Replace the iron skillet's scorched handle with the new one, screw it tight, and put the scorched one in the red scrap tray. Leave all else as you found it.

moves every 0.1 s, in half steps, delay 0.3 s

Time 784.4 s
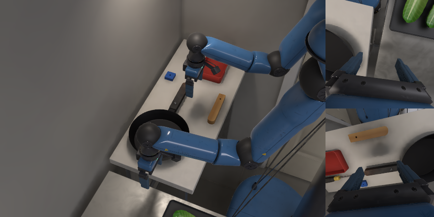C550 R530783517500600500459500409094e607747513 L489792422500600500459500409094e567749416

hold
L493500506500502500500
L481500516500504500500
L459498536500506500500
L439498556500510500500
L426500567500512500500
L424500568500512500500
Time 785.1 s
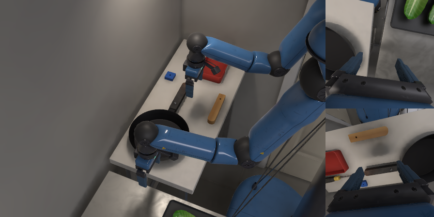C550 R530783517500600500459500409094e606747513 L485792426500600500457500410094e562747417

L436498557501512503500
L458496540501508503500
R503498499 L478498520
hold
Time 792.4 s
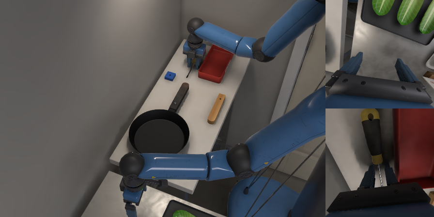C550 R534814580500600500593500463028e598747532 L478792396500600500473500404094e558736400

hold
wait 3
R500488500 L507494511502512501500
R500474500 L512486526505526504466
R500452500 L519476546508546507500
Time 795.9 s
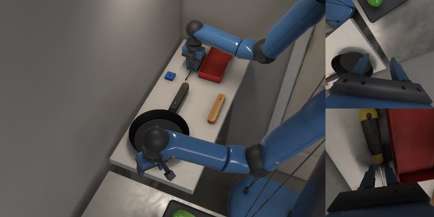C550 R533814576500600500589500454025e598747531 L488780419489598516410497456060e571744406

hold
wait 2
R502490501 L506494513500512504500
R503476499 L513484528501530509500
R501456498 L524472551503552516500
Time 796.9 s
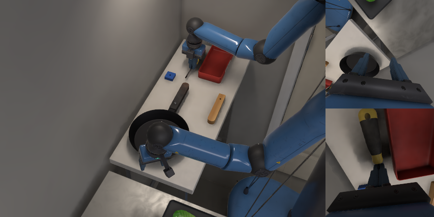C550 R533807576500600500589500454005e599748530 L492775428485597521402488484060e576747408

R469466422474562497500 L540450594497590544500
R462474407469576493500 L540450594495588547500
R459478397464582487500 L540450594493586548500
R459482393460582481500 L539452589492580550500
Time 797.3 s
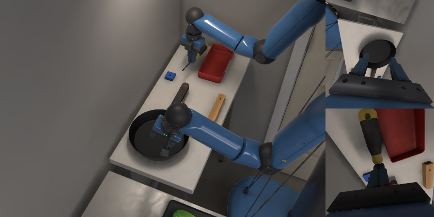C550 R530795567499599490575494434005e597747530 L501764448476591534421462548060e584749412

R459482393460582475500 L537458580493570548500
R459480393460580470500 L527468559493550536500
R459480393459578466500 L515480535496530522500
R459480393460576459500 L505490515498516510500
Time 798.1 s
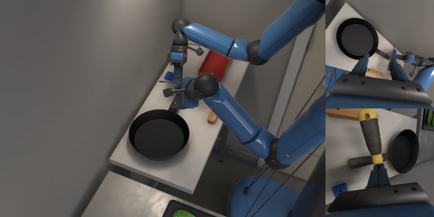C550 R512786521494581442459445427005e589745525 L512750475467580551508449586060e589750416

R467480415465548451500
R476486438473534462500
R484492462483522477500
R492496482492510488500
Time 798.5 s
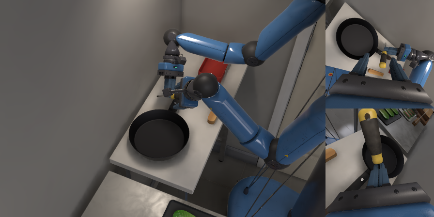C550 R503782500492564423415456473005e584743522 L512750475467580551508449585060e589750416

hold
R500498500
hold
hold
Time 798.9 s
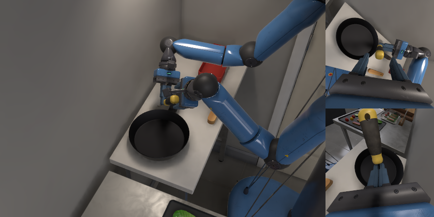C550 R500780492491557418406468489005e583742521 L512750475467580551507449585060e589750416

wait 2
L498508506
L493520512502500501500
R500500500498500499500 L487534523
L483544530502498501500
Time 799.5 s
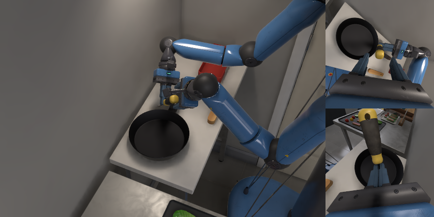C550 R500780492491556418406468489005e583742521 L512751475467580551507449585060e589750416

L480546531
L481546529
L481544527
L484540526
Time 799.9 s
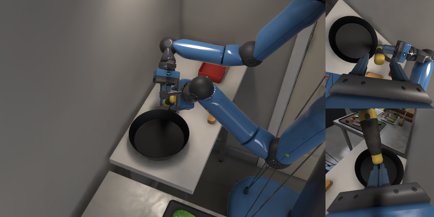C550 R500780492491556418406468489005e583742522 L508760481467579551507448585060e590751417

L489530519
L491518512
L496508505
L499502502
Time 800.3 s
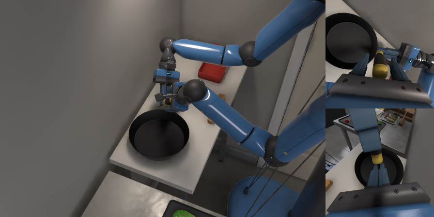C550 R500780492491556418406468489005e583742522 L505769487467579552507448585060e589750418

hold
L500498500500500500460
hold
hold
hold
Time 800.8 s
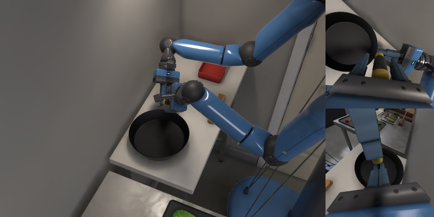C550 R500780492491556418406468489005e583742522 L504770488467579552507447585060e588750418

hold
hold
hold
hold
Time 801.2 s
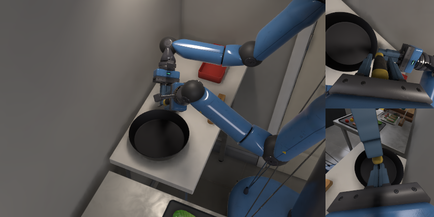C550 R500780492491556418406468489005e583742522 L504770488467579552507448585032e588750418

hold
hold
R500498500500500500525
hold
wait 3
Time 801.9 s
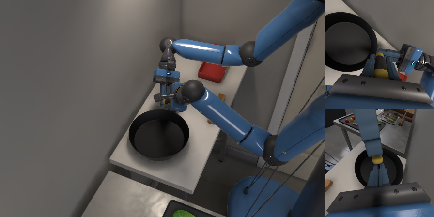C550 R500780493491556418406468489009e583742522 L504770488466579551507448585030e588750418

hold
R502496505
R503490516
R510482531501504496500
R519476547506508489500
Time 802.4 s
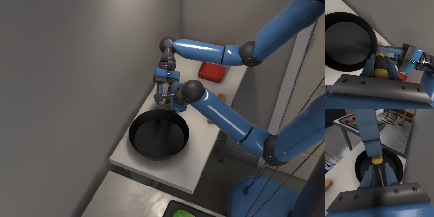C550 R500780493491556418406468489030e583742522 L504770488467579552507448585030e588750418

R533482555513516475500
R552496555519530460500
R566510552525544450500 L502498501497500501500
R576522547532554442500 L503498503496502500500
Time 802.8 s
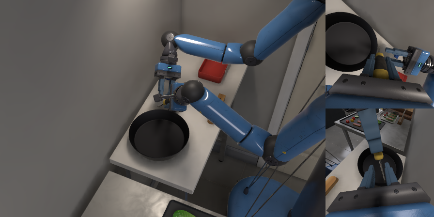C550 R503776501490559420404474492030e586743524 L504770488467579552507448585030e588750418

R580526544534562442500 L506496517487510500500
R579528546535568451500 L510494536474520497500
R580528549537574458500 L513488558458532493500
R580526549537578465500 L519484575445546488500
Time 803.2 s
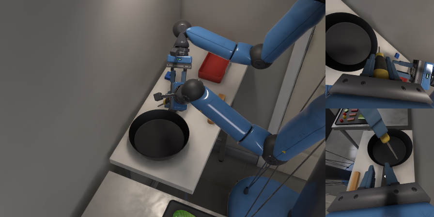C550 R518779512492578438404511526030e598749521 L504770489467580550508450586030e587749420

R579526551535580468500 L523480583442552485500
R581526551535580470500 L521480580447550482500
R581522547533578474500 L518480562459542483500
R575518540532572478500 L513484539475528487500
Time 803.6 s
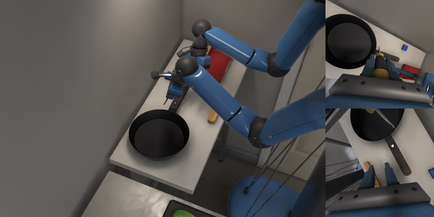C550 R535784522490594466440521577030e615753515 L508768502484595526532480593030e572736441

R560516529526558482500 L508492518488516491500
R541510517518540487500 L504496506
R522504510511522493500 L500498500500500500500
R509502505 L498500499
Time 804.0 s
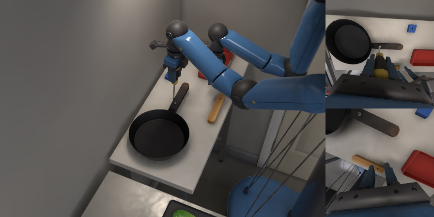C550 R552789533497600493495507600030e626754511 L511764514499600501555499583030e565720456

R501502503
R499502502500500500500
R500500500
hold
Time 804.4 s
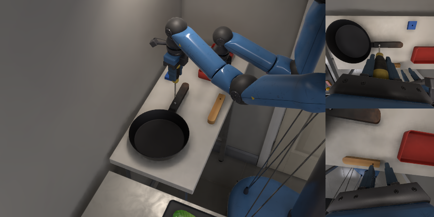C550 R556790534500600500509500600030e628754510 L511764514500600501556500583030e565720456

hold
hold
hold
hold
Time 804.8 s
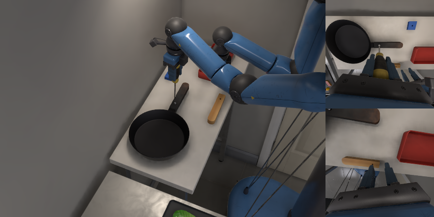C550 R556790535500600500510500600030e628754510 L511764515500600501556500583030e565720456

hold
L503506499
L503514497
L503524497
L501526498
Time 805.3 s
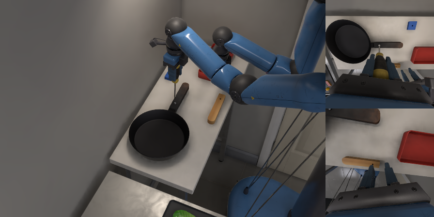C550 R556790535500600500509500600030e628754510 L511764515500600501556500583030e565720456

L500520500
L500514500
L500508500
L501508498
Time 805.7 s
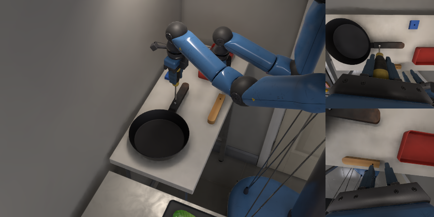C550 R556790535500600500509500600030e628754510 L512770514500600501556500583030e565722455

L501510498
hold
hold
L498512499498496499500
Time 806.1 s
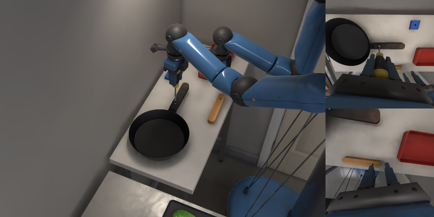C550 R556790535500600500509500600030e628754510 L512771514499600501556499583030e565722455

L498512499498466499500
L498510499500434500500
L499510497501420498500
L499510497501418498500
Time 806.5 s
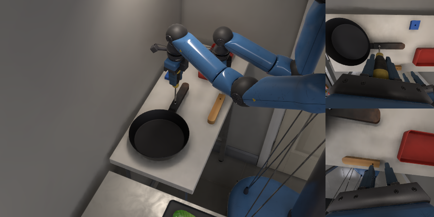C550 R556790534500600500509500600030e628754510 L512771514500600501552500585030e565721456

L501510498501418498500
L501510498500418500500
L500510500498416499500
L500510500499416497500
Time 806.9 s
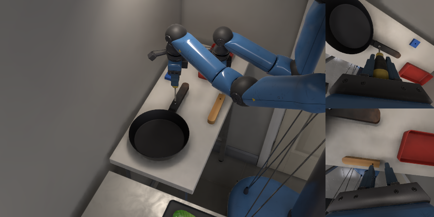C550 R556790534500600500509500600030e628754510 L511771514500600501496499600030e565721455

L499510497501418498500
L499510497501418498500
L501510498501418498500
L501510498500418500500
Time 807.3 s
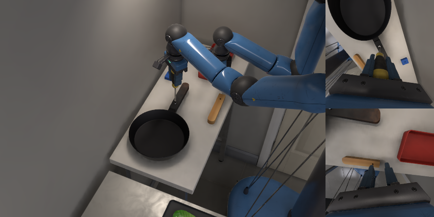C550 R556790534500600500509500600030e628754510 L511771514500600501438499579030e565721455

L501512498500418500500
L501510498501418498500
L501510498501418498500
L501510498500416500500
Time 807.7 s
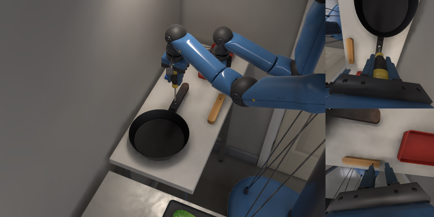C550 R556790534500600500509500600030e628754510 L511771514500600501404499529030e565722455

L503512499500418500500
L501512498500418500500
L501510498501418498500
L500510500501418498500
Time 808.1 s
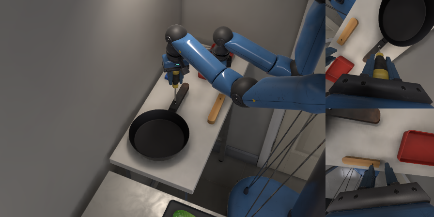C550 R556790534500600500509500600030e628754510 L511771514499600501406500467030e565722455

L500512500501418498500
L502512501500416500500
L503512499500416500500
L500510500500418500500
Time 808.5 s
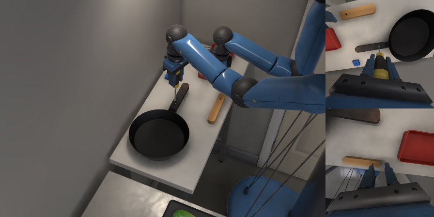C550 R556790534500600500509500600030e628754510 L512771513500600501442501419030e565722455

L500510500501418498500
L500512500501418498500
L500512500500418500500
L500512500500418500500
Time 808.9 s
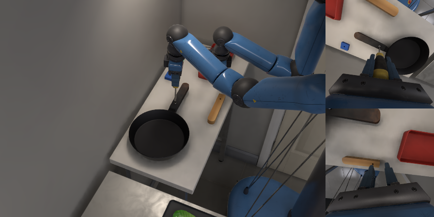C550 R556790534500600500509500600030e628754510 L512771514499600501500501400030e566722455

L500510500500416500500
L500510500500416500500
L500512500500418500500
L500512500501418498500
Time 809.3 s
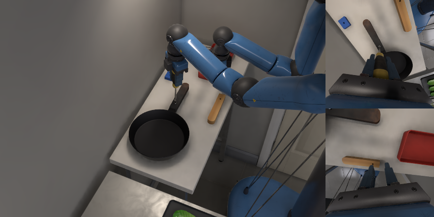C550 R556790534500600500509500600030e628754510 L512771514499600501558501419030e566722455

L500512500501418498500
L500510500501418498500
L500512500500418500500
L500512500501416498500
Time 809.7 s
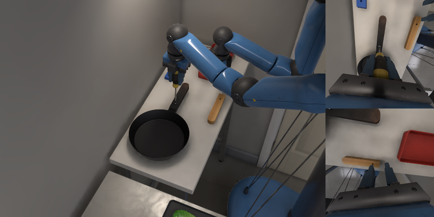C550 R556790534500600500509500600030e628754510 L512771514499600501595501468030e566722455

L498512499501416498500
L500512500501436498500
L500512500500470500500
hold
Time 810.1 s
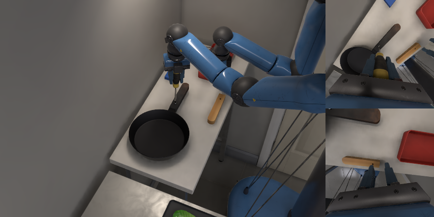C550 R556790534500600500509500600030e628754510 L512771514499600501596500530030e565722455

hold
L501506498
R496500499 L501496498
R487502495500498500500 L500482496
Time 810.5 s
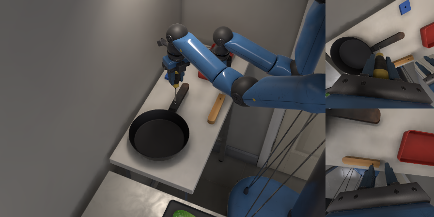C550 R556790534500600500509500600030e628754510 L512771514499600501587500549030e565722455

R474502488500496500500 L497466490500498500500
R455504477500492500500 L494464470501494503500
R433508467500486500500 L492472448503490503500
R417510461500484500500 L486486422504484506500
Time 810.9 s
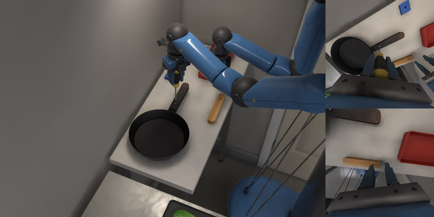C550 R554791534500600500508500600030e626754511 L512768514499600501587500549030e566722455

R406512455500482500500 L480496403505482508500
R402512453499482502500 L479500394505482508500
R406510455499482502500 L479500394505480508500
R413510459497484501500 L481500401506480507500
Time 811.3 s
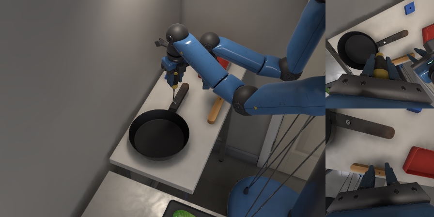C550 R538793527501600500498500600030e612753513 L509763501495600504582502557030e568731444

R421508465497486501500 L483500413506484507500
R443506475499488502500 L489498436504488506500
R466504483 L493498461503492503500
R486502493499496502500 L498500482
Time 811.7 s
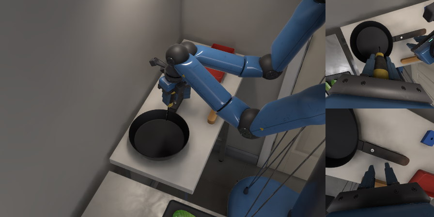C550 R518795517501600500485500599030e594748512 L505763478488599508573503568030e571740431

L501500496
hold
hold
hold
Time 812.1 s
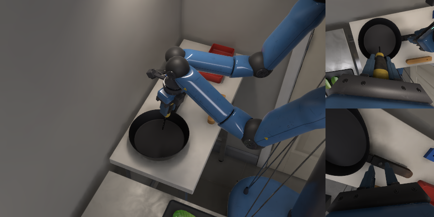C550 R511796514500600500480500598030e590747512 L503763471486599509570503572030e573741428

hold
hold
R500506500500502500491
R502514501
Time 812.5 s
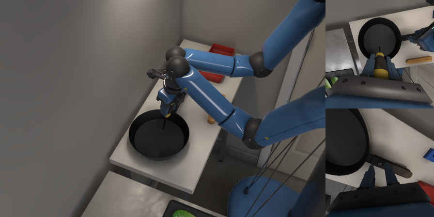C550 R511796514500600500480500598030e591747512 L503763471486599509570503572030e573741428

R501522503
R501526503
R502522501
R501516498502500501500
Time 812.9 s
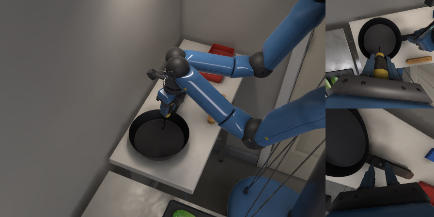C550 R511799514500600500481500598030e591747512 L503763471486599509570503572030e572741428

R500510500
R500506500
hold
hold
